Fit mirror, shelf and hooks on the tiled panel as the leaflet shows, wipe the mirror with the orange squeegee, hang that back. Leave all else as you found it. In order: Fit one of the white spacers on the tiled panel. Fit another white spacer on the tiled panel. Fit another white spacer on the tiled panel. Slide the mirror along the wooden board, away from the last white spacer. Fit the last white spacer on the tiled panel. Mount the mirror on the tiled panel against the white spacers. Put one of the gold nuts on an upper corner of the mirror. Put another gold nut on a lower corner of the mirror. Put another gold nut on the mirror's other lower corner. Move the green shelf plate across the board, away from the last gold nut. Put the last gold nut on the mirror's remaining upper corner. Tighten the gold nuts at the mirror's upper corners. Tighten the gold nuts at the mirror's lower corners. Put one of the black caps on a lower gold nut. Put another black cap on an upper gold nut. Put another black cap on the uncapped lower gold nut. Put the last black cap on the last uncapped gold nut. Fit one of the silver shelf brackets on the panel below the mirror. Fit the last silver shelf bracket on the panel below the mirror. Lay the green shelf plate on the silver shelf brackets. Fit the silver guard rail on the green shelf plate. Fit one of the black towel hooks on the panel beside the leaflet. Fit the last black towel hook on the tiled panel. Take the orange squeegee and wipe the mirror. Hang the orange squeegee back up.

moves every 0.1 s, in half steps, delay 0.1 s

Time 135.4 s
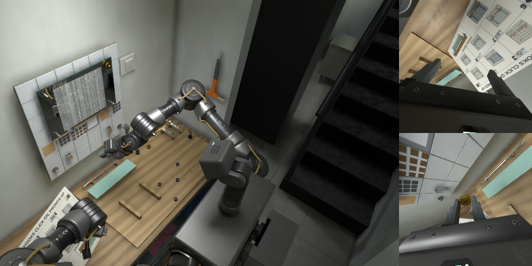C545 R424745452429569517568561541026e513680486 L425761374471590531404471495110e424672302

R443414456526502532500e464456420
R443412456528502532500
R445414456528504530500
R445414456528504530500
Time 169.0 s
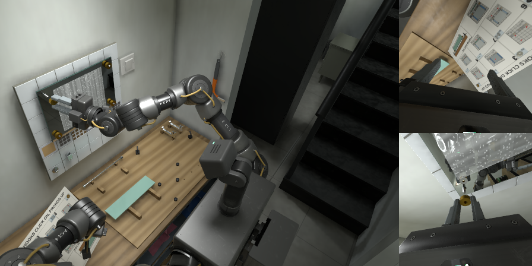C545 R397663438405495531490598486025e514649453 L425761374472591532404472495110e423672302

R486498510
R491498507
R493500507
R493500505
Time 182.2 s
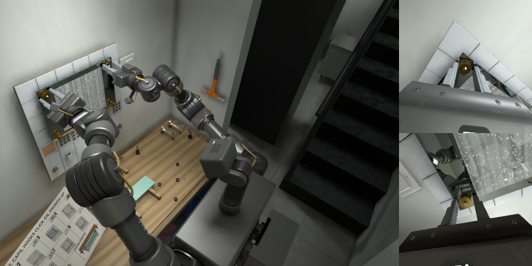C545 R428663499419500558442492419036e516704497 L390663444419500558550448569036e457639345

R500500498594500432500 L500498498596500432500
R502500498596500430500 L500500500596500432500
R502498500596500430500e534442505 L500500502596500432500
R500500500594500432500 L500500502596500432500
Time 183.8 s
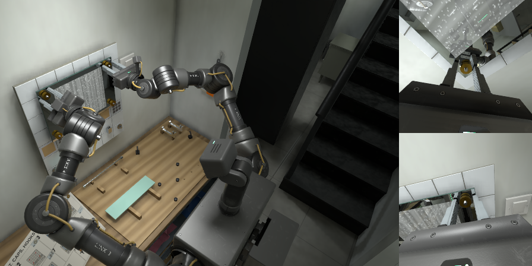C545 R428663499418500558558489581036e537662495 L389663444418500558458568440036e424679345

R500500498596500432500 L500498500596500432500
R502498498596500432500 L502500500596500432500
R502500500594500432500e513458467 L500500500596498434500
R500500500596500432500 L500500500596498434500
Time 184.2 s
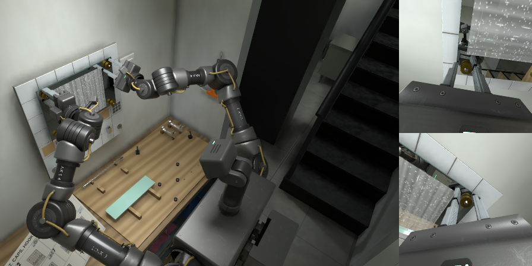C545 R428663499419500558534419547036e540654489 L389662444419501558501600500036e421694350

R500500500596500432500 L502500500596500434500
R502498500594500432500 L502500498596500434500
R502498500594500432500e506474473 L502500500596500434500
R502500498596500432500 L502498500596500434500
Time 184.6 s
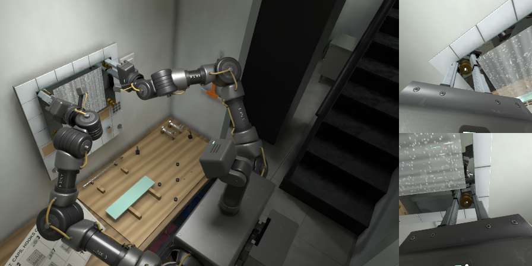C545 R428663499419500558488402483036e542646482 L389663444419501558544566561036e422709357

R500502498596500430500 L504498501598500433500
R500500500587500437500 L502498500587498439500
R500498500554500463500 L502498500553498465500
hold
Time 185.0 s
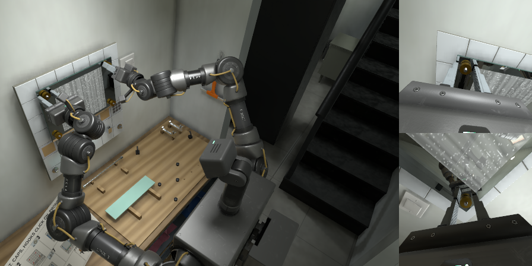C545 R428663499419500558450448431036e542640475 L389663444419501558558491581036e424719362

R502500500502500498500 L502498500504500501500
hold
R500498500500500500480 L500500500500500500480
hold
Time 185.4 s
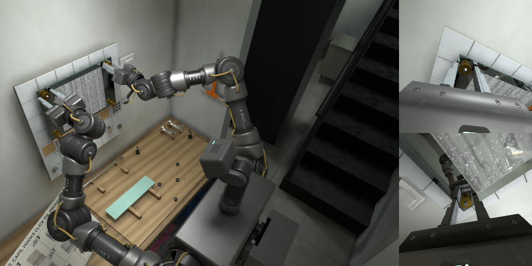C545 R428663499419500558448458426036e543640474 L389663444418500558557480580036e424720361

hold
hold
L500498500498500502500
R500500500475500517500 L500498500475500517500e493486495
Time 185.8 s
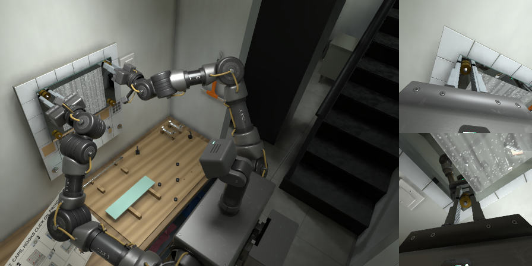C545 R428663499419500558447458426025e543640474 L389663444418500558556480580025e424720361

R500500500440500542500 L500498500440500542500
R500500500413500561500 L500498500415500561500
R500500500404500568500 L500498500404500568500
R500500500404500568500 L500498500402500569500e489438474
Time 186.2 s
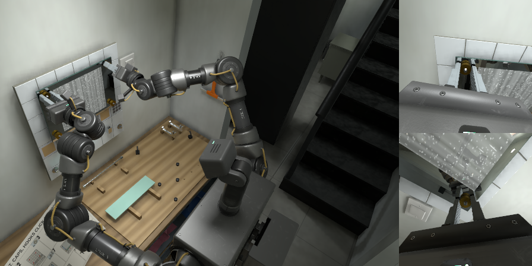C545 R428663499419500558462424447025e542643479 L389663444418500558556523579025e423715359

R500500500404500568500 L500498500402500569500
R500500500404500568500 L500498500404500568500
R500500498404500568500e491538533 L500498500404500568500
R500500498404500568500 L500498500404500568500
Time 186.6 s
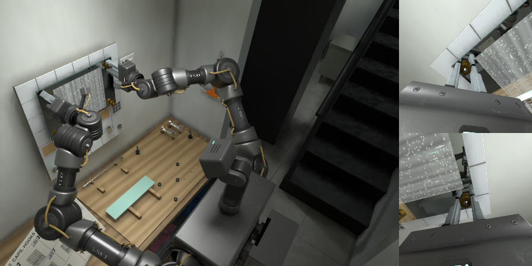C545 R428663499419500558507401511025e541652487 L389663444418500557528588539025e421703354

R500500498404500570500 L500498498404500570500
R500500498404500570500e488540527 L500498500404500568500
R500500498404500568500 L500498500404500568500
R500500498404500568500 L500496500404500568500
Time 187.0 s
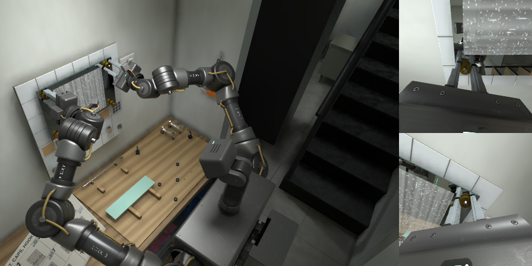C545 R428663499419500558548443567025e538660493 L389663444418500557481594473025e422687348

R500500498404500568500 L500496500404500568500
R500500498404500568500e485542520 L500496500404500568500
R500500498404500570500 L500496500404500568500
R500500498406500568500 L500496500406500568500e530436484
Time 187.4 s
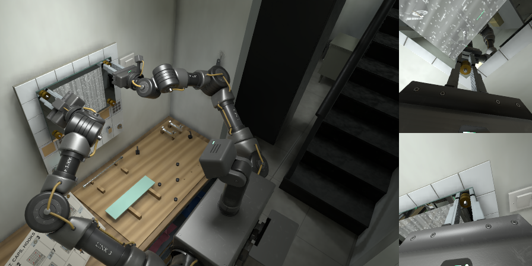C545 R428663499418501558556523579025e535668497 L389663444418500558447538425025e426673343

R500500498404500568500 L500496500406500568500
R500500498404500568500e479544509 L500496500406500568500
R500500498404500570500 L500496500404500568500
R500500498406500568500 L502496500404500568500
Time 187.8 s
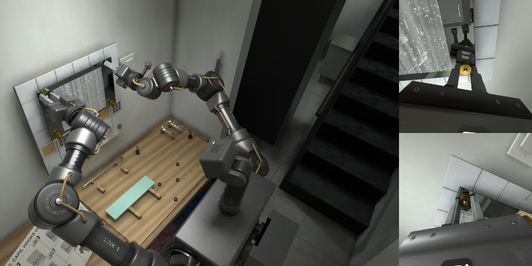C545 R428663499418500558528588539025e531678500 L389663444418500558448458426025e432661341

R500500498406500568500e477548505 L502496500406500568500
R500500498404500568500 L502498500406502568500
R500500498404500570500 L502498500404502570500
R500500498404500568500 L502498500404500568500e551454509
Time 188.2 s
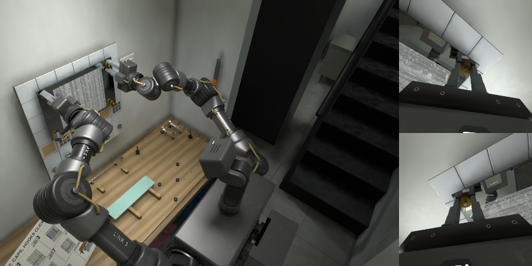C545 R428663499419500558481595474025e525687501 L389663444419500558483405476025e440651341

R500500498406500568500 L502498500404500568500
R500500498404500570500 L502498500404500570500
R500500498404500568500e466562481 L502498500406500568500
R500500498404500568500 L500498500428500551500
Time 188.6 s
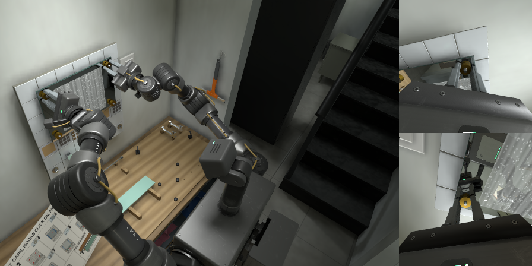C545 R428663499419500558447540425025e518700499 L389663444419500558530414542025e451643343

R500500498406500568500 L500498500464500525500
R500500500428500551500
R500502500464500525500
hold
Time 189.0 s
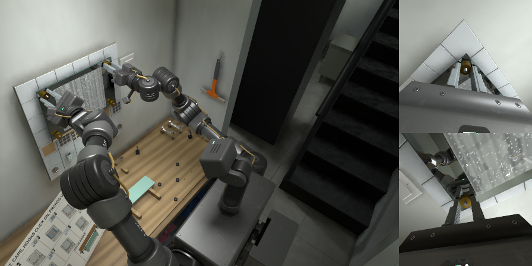C545 R428663499419500558445465424025e512712494 L389663444419501558547441566025e456640345

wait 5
R500500500500500500500
hold
hold
hold
R500500500500500500500
hold
hold
hold
R500500500500500500514 L502498500500500500514
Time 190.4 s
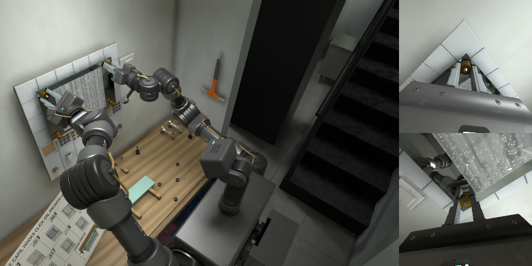C545 R428663499419500558447459426025e511713494 L389663444419501558546440566025e456640345

R500500500500500500511 L502498500500500500511
hold
L500500500
R502498498502500498500 L500500500502500500500
